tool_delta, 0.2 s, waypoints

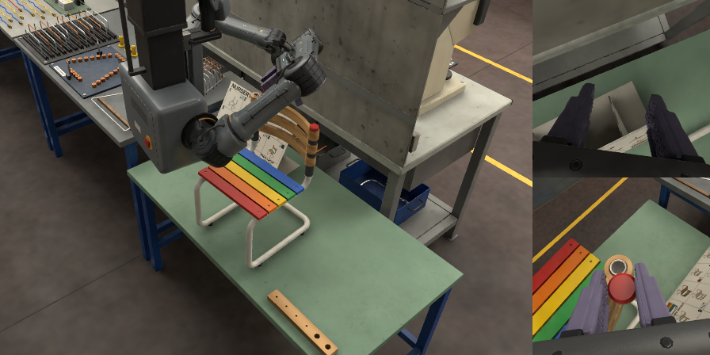R 31 1043 1697, -71 70 -2, -4 0 100, 30. L 172 1269 1950, 37 93 4, 14 -1 -99, 55. Base. Camera 1593, 2 66 75, 100 -3 0

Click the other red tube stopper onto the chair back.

R515497518500500500471 L500500500 B500500500
